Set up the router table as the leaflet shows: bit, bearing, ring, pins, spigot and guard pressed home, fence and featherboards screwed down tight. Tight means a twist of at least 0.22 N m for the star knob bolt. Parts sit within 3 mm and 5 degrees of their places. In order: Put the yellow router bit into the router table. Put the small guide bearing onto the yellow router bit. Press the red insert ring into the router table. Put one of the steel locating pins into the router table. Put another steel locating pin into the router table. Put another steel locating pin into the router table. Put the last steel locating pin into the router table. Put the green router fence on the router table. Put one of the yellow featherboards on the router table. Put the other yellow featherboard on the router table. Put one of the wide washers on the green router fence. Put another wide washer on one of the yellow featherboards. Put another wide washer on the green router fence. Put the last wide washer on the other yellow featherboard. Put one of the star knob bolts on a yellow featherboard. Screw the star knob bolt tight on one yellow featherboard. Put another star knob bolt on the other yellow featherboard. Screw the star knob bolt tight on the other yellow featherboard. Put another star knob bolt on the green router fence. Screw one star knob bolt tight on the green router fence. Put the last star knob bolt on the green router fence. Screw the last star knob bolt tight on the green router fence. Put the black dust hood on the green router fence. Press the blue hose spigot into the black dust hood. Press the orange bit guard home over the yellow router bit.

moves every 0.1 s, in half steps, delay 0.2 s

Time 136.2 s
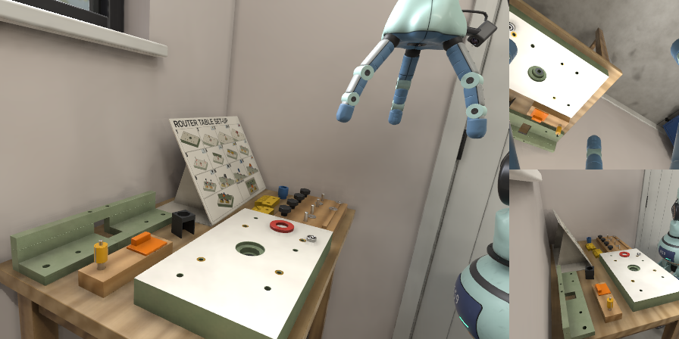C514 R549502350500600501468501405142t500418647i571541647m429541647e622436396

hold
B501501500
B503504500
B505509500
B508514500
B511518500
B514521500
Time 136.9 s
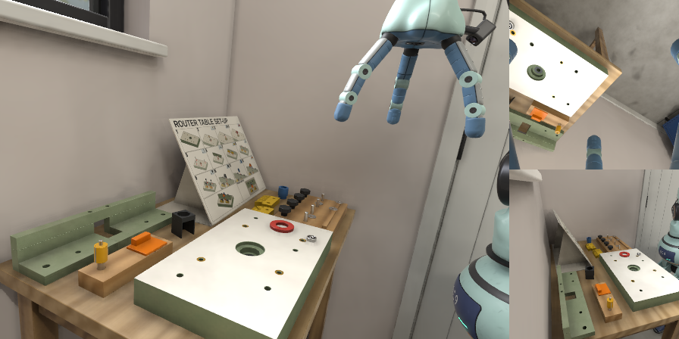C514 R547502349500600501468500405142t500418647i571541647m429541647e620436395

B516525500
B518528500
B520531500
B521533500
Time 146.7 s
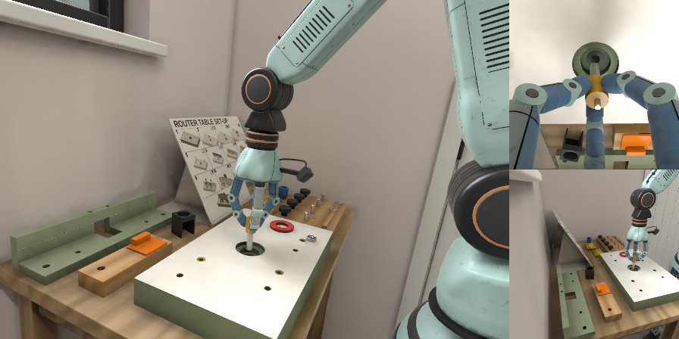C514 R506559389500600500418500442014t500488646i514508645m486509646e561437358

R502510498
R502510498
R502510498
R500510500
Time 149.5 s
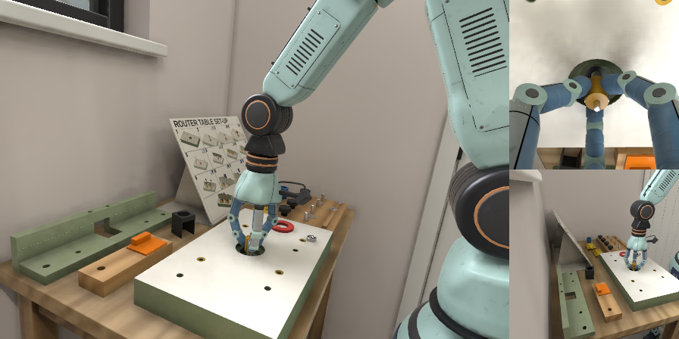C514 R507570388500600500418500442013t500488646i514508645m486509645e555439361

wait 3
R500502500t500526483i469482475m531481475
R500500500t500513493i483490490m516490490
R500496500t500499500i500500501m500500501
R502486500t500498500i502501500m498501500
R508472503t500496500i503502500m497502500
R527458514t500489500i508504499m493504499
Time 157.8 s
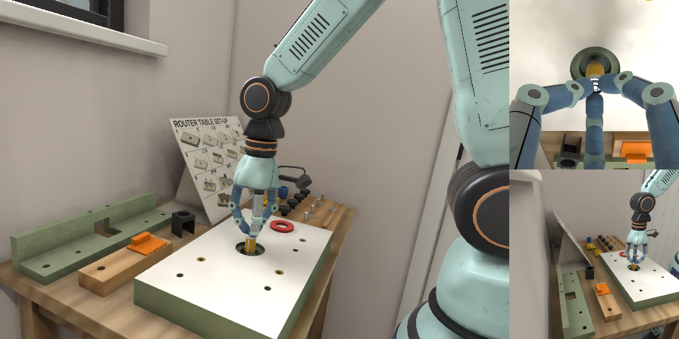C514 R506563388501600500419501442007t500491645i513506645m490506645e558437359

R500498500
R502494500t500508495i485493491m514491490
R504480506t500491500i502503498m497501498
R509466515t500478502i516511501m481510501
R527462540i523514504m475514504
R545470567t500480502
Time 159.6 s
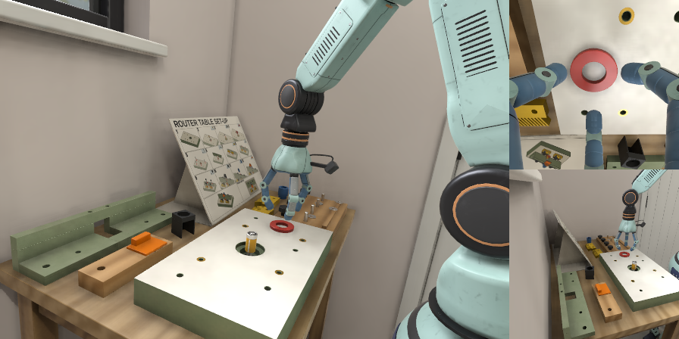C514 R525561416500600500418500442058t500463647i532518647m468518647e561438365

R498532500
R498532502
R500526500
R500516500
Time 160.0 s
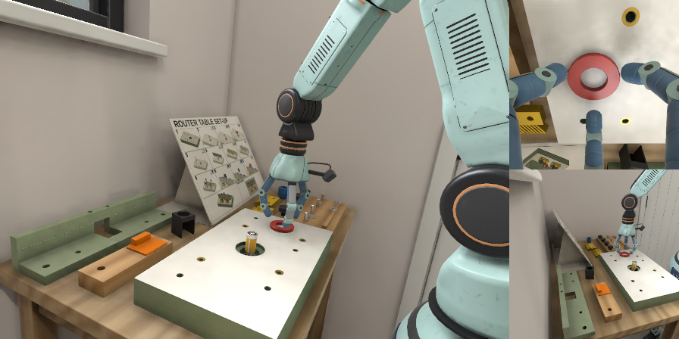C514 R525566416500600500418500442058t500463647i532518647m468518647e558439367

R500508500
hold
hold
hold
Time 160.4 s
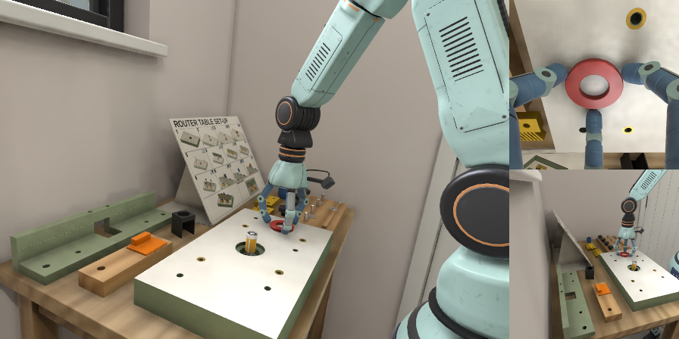C514 R525569416500600500418500442058t500463647i532518647m468518647e556440370

Rt500505500i495497500m505497500
hold
Rt500505500
Rt500503499i497498499m503498499
Rt500506498i492495497m508496497
hold
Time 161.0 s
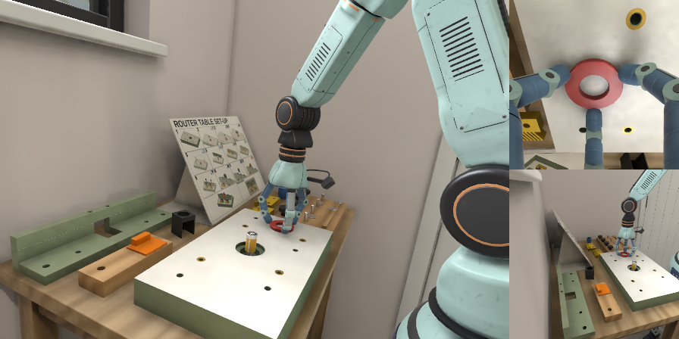C514 R525569416500600500418500442049t500467646i529516647m472516646e556440370

Rt500507498i492495497m508495497
R500498500m507496498
hold
R500498500m506497499
R500492500i493497498m507497498
R498480498t500504499i492496498m508496498
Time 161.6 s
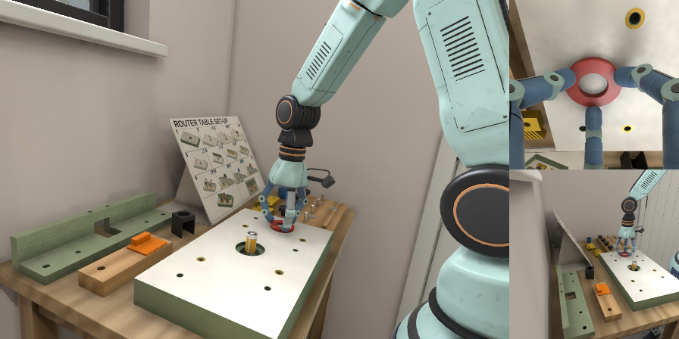C514 R525569416500600500418500442042t500472645i526514645m474514646e557440369

R491466485t500505499i491496498m509496497
R477454462t500506498i490495497m510495496
R463454441t500507498i489495496m511494496
R454462425t500508497i488494495m512494495
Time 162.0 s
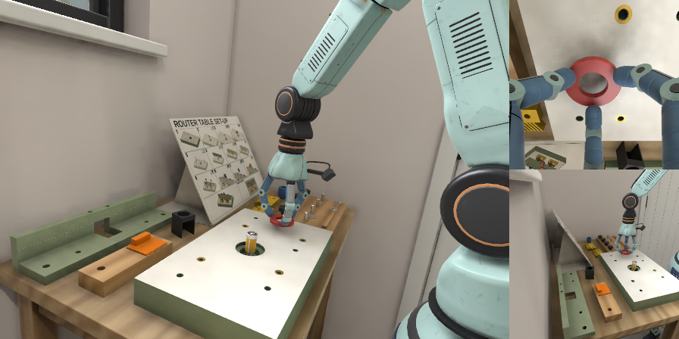C514 R523563414500600500418500442042t500471646i526514646m475514646e559439366

R447474416t500509497i486493495m513493495
R445484414i485493494m514493494
R454506425t500510497m515492494
R468536448
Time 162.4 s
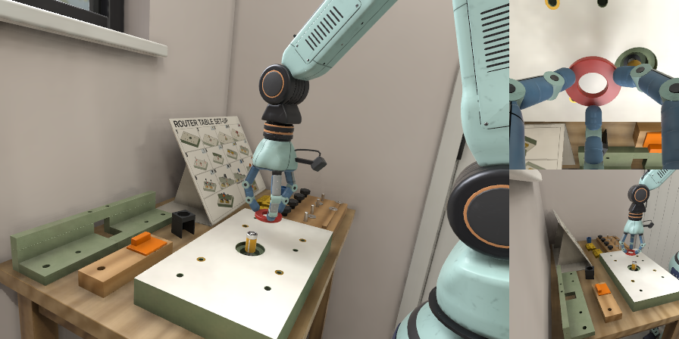C514 R513556397500600501418501442042t500471646i526514646m475514646e564436358

R482550473
R493544489
R498528498
hold
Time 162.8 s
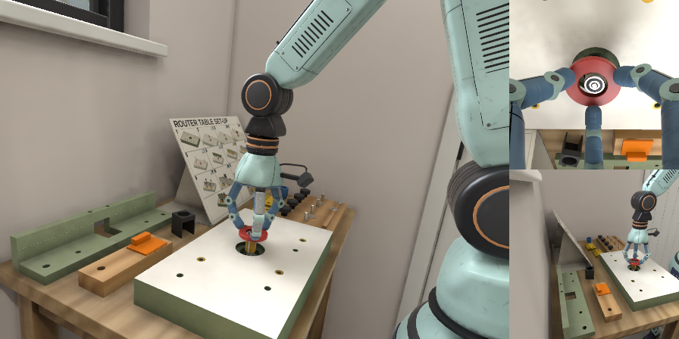C514 R506563388501600501418501442042t500472646i526514646m475514646e560437358

hold
hold
R500502500
R500508500
R500512498
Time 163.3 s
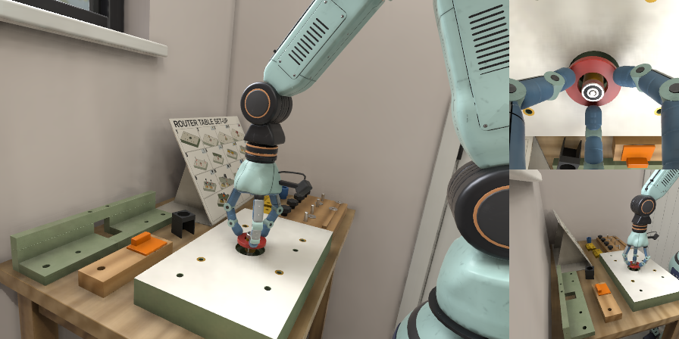C514 R506565388500600500418500442042t500472646i526514646m475514646e557438360

R498512498
R498510500
R500508500
R500506500
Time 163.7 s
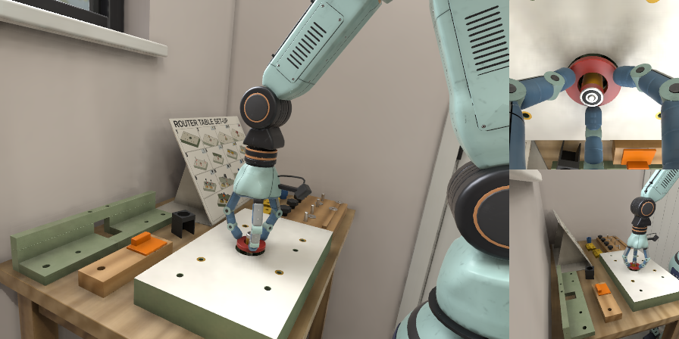C514 R506567388500600500418500442042t500472646i526514646m475514646e556439360

R500506500
R500506500
R500506500
R500506500
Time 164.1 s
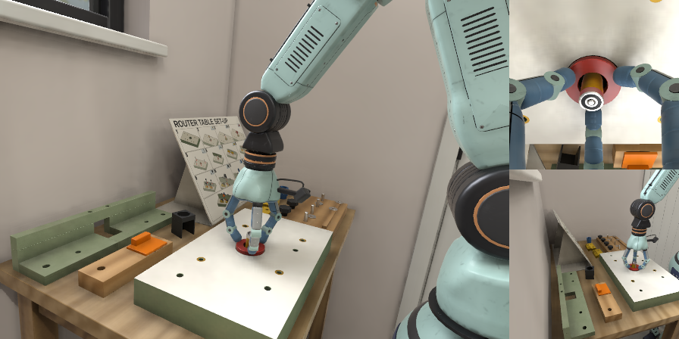C514 R506569388500600500418500442042t500472646i526514646m475514646e555439361

hold
hold
hold
Rt500509497i486493495m513493495
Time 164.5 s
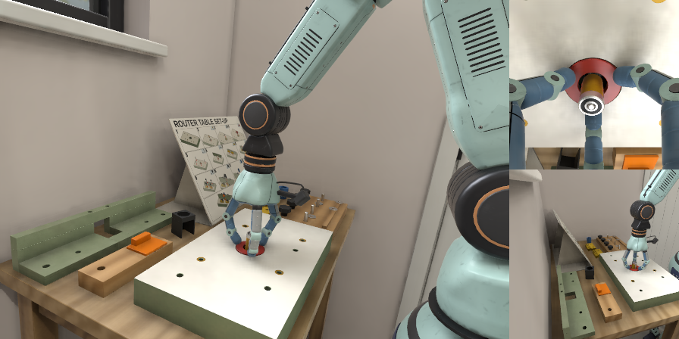C514 R506570388500600500418500442042t500472646i526514646m475514646e554439361

Rt500504499i493497498m507497498
Rt500498500i500501500m499501500
Rt500495501i503503501m497503501
Rm496503501
hold
R500498500m498501500
R502492500i503502500
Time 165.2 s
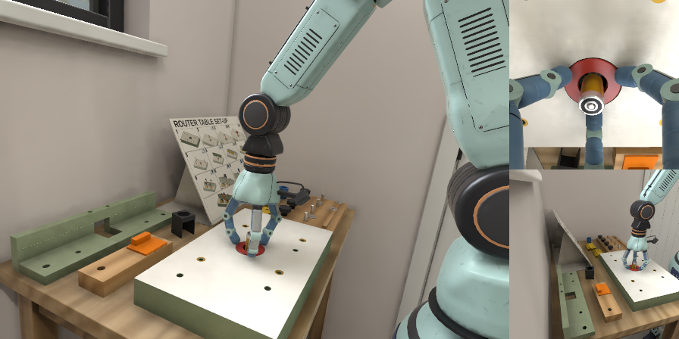C514 R506570388500600500418500442048t500467647i527515646m472516647e554439361

R502488502i501501500
hold
Ri499500500
hold
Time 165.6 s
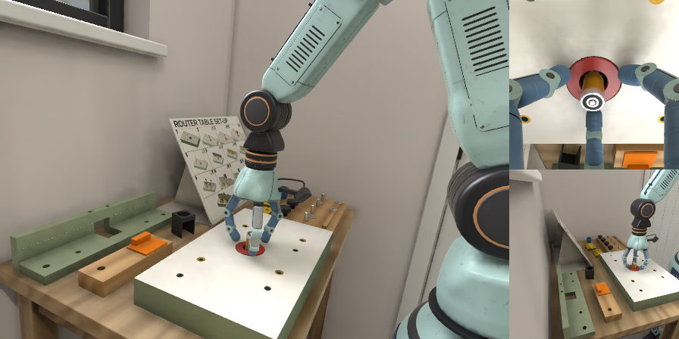C514 R506568388500600500418500442051t500467647i529517647m471517647e555439361

hold
Rt500506500i496497500m504498500
Ri496497500
Rt500506500i496497500m504498500
Rt500504500i496498500m504498500
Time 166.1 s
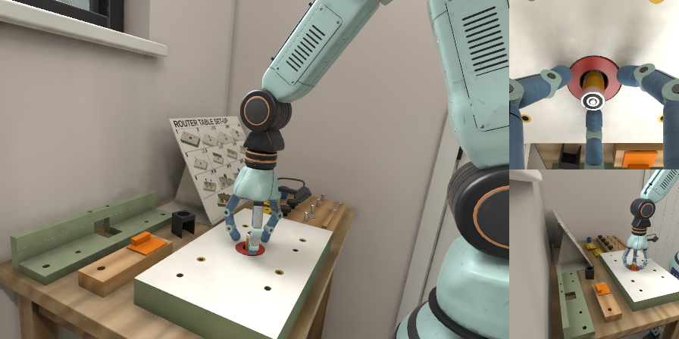C514 R506568388500600500418500442046t500469647i527516647m472516647e555439361

Rt500504499i496498499m504498499
Rt500510497i488493496m511493496
R500502500t500499500i499499500m501499500
R500504500t500497501
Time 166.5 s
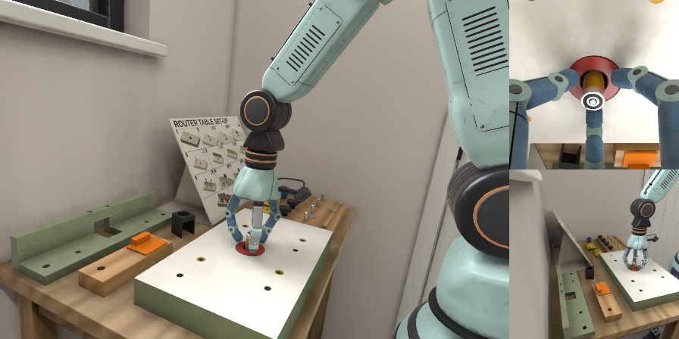C514 R506568388500600500418500442035t500475646i522513646m477513646e555439361

R500506500
R500508500m498501501
R500508500
R500508500
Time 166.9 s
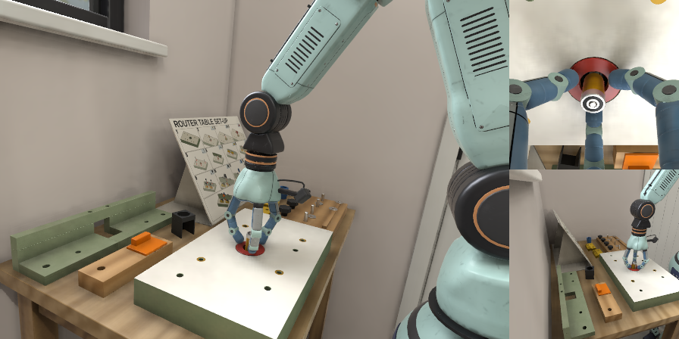C514 R506569388500600500418500442034t500475647i521512646m478512646e555439361

R500510500
R500512500
R500516500
R500518500i501501501
R500520500
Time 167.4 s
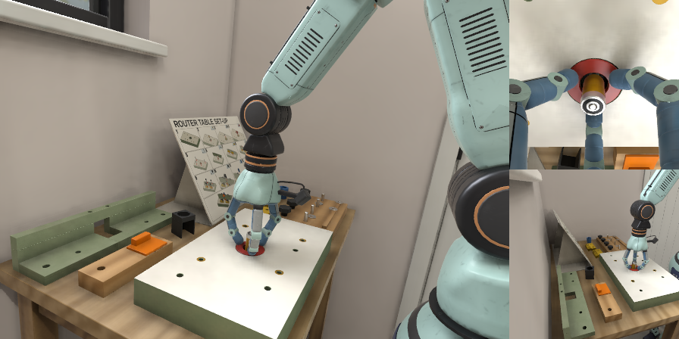C514 R506570388500600501418500442034t500474646i522512646m478513646e554439361

R500500500
Rt500500501
hold
R500502500
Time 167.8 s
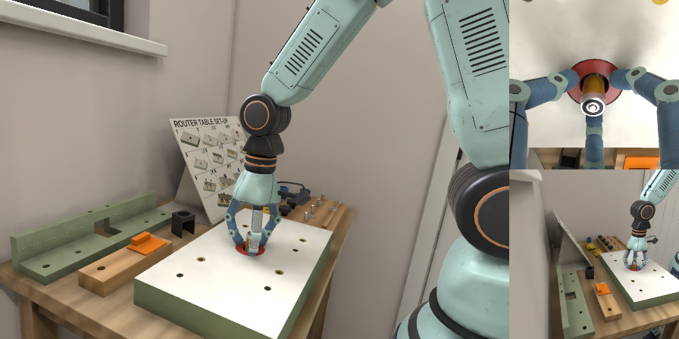C514 R506570388500600500418500442035t500474647i522513646m478513646e554439361

hold
hold
R500496500t500498499i501500500m499501500
R502484500i502501500
R504462504i501500500
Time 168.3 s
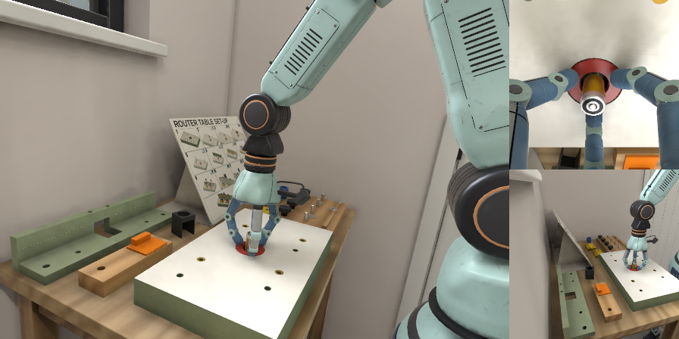C514 R506570388500600500418500442035t500474647i522513647m478513647e554439361

R509442513
R527446540500508500500t500500501
R543460565500516500500
R550478578500520500500
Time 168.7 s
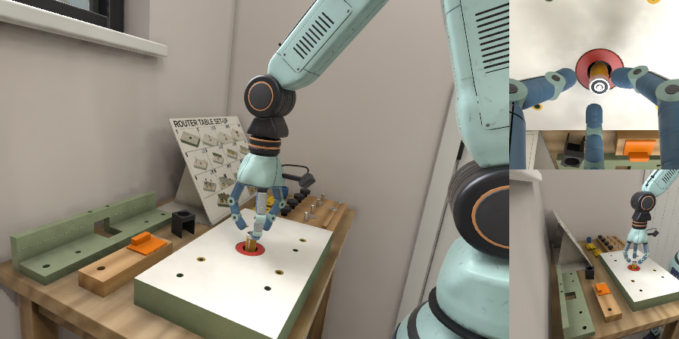C514 R508561390500600500418500443038t500473646i524513647m477514647e560437359

R555492584500522498500
R559500586500526498500
R557504586500528498500
R557504586502528498500
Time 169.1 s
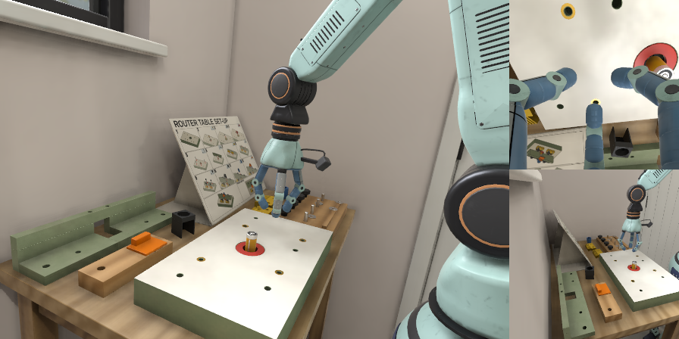C514 R520556407500600499410499457038t500473647i524513647m477514647e564436359

R557506584502528498500
R559508584502526500500
R557512584502524500500
R550518576502520498500
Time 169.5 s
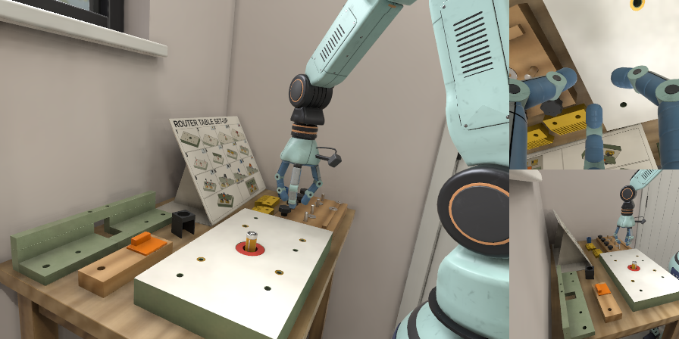C514 R532557426500600499403499476038t500473647i523513647m477514647e562437366

R541526561502514498500
R527528538502508498500
R514526519
R505516508502502500500
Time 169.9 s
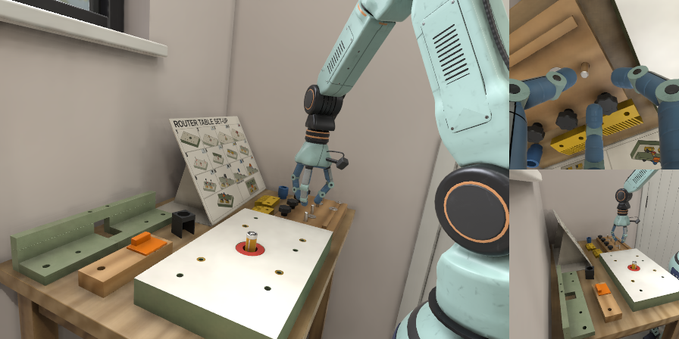C514 R543561440500600499401500489038t500473647i523513647m477514647e561441377

hold
hold
R500520498t500505500i496498500m504497500
R500540498t500506498i494497498m506496498
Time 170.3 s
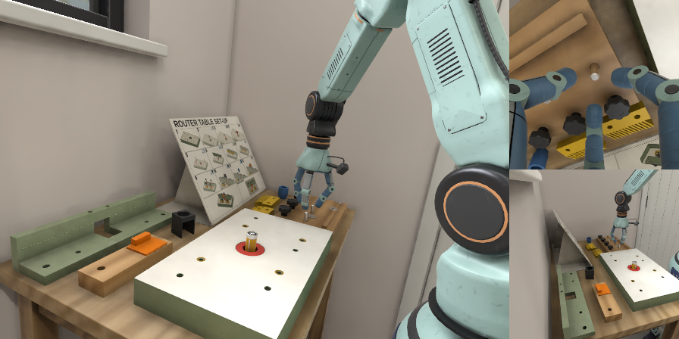C514 R544564442500600500400500490038t500473647i523513647m477514647e560442380

R500542500t500504500i496498500m504498500
R500532500t500507498i492495497m508496497
R500518498t500499501i501500501m499501501
Rt500499501i501501501m499500501
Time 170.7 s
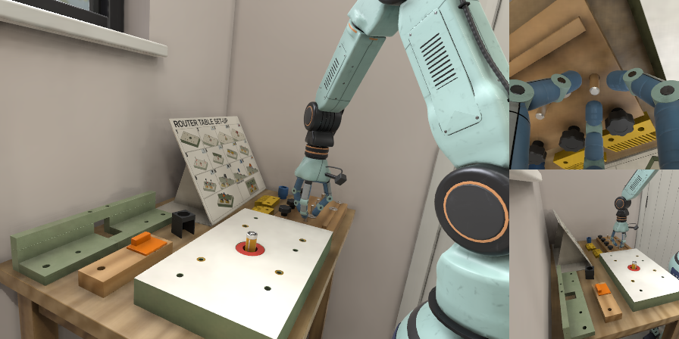C514 R544571442500600500400500490028t500478646i519511646m481511646e559445384

R500500500t500498501
hold
Rt500506500i496498500m504498500
hold
Rt500506500i495497500m505498500
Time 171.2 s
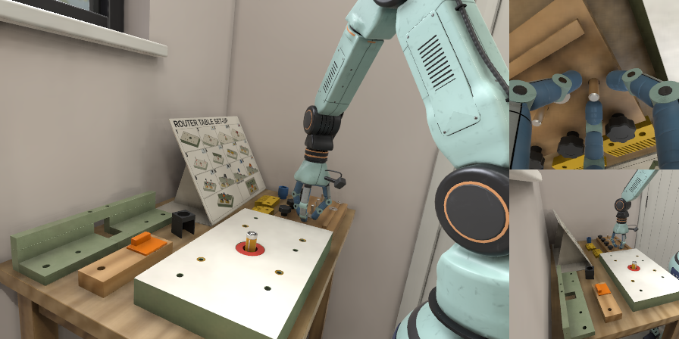C514 R544573442500600500400500490028t500478647i519511647m481511647e558445385

Rt500506500i495497500m504497500
Rt500506500i496497500m504497500
Rt500506500i495497500m505497500
Rt500506500i495497500m505498500
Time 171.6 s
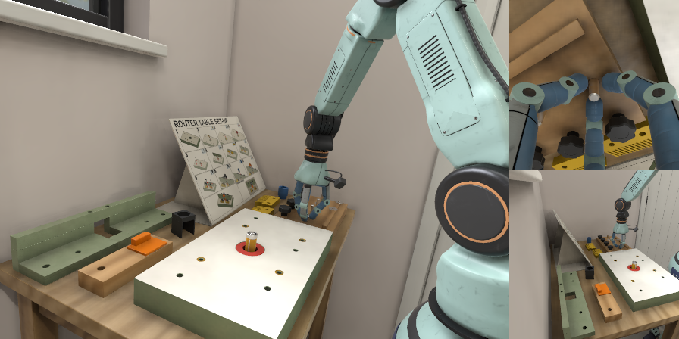C514 R544573442500600500400500490016t500485647i514508647m486508647e558445385

Ri495497500m505497500
Rt500504498i495497498m505497498
Rt500511493i486492491m514492491
Rt500518488i478488483m522487483
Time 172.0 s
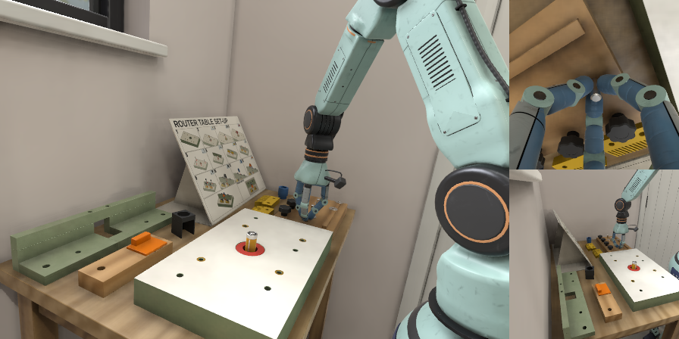C514 R544573442500600500400500490007t500490648i510506648m489506648e558445385

Rt500517489i479488484
R500498500t500513492i483491488m517490488
R500484500t500513493i484491489
R496466498
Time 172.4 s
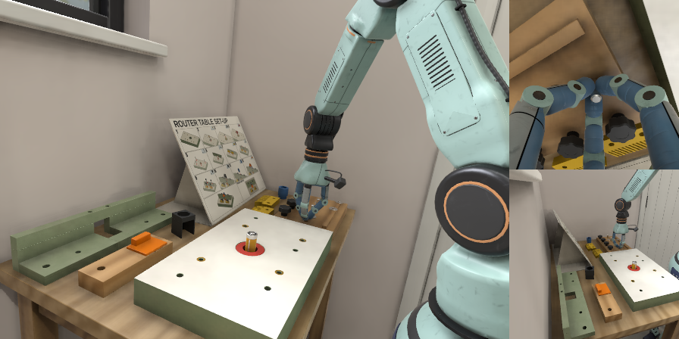C514 R544573442500600500400500490003t500492646i509505646m490505647e558445385

R479450492t500513493
R461444483
R436452473
R415464465498500500500m517491489
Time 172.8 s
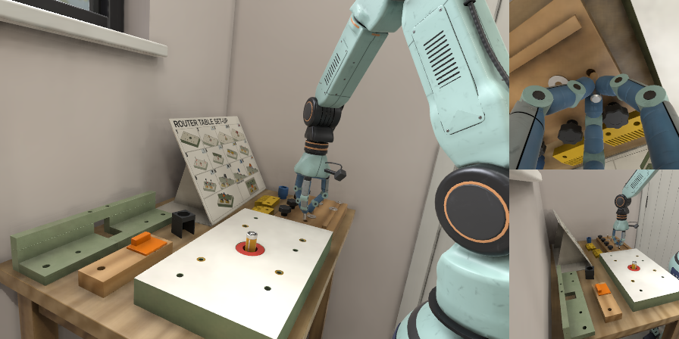C514 R542566441500600500400500490004t500492646i509505646m490505646e559443381

R409476461t500514492i483490488m518490488
R407484461t500516491i480489486m521489486
R415498465t500517490i478488484m523488484
R429512469t500518489i477487483m524487483
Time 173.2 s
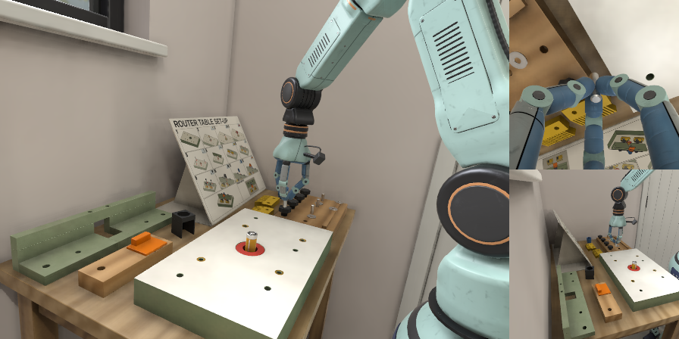C514 R525558434500600500400500491004t500492646i509505646m490505646e557441374

R456522481
R481524491
R494516498t500515491i480489486m521488485
R498506500t500512493i484491489m517491488
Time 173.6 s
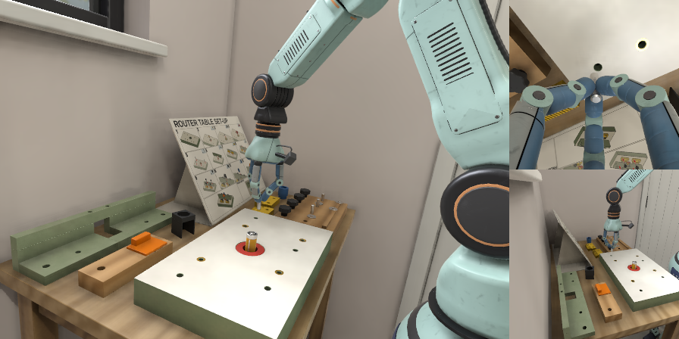C514 R510559428501600500400501490003t500492646i509505646m490505646e552443374

hold
Rm517491489
hold
R502504500
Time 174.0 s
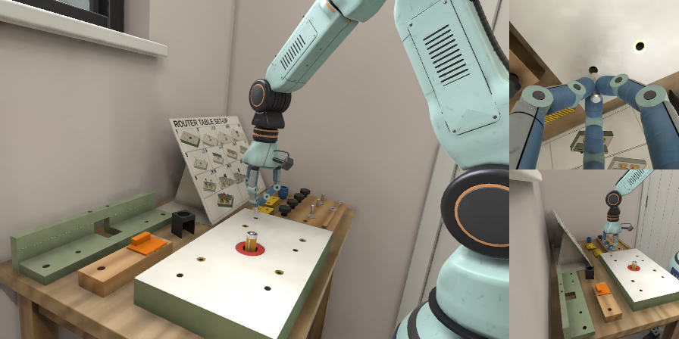C514 R509562427500600500400500490004t500492646i509505646m490505646e551444375

R502510500
R500512500
R500512500
R500510500
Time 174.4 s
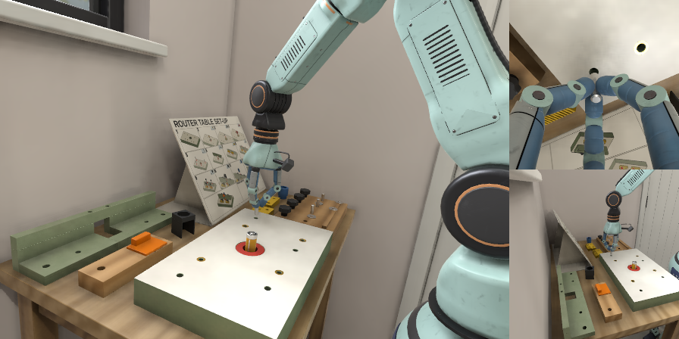C514 R509563427500600500400500490004t500492646i509505646m490505646e551444375

R500508500
R500506500
R500506500
R502506500
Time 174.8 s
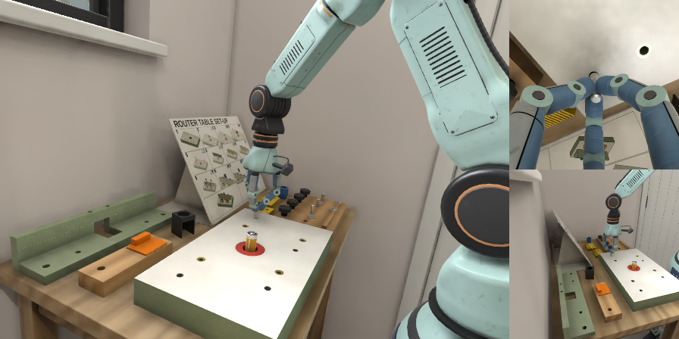C514 R509565427500600500400500490004t500492646i509505646m490505646e550445376

R502508500
R502510500
R502510500t500513493i482490488m519489488
R502512500t500515491i479488485m521488485
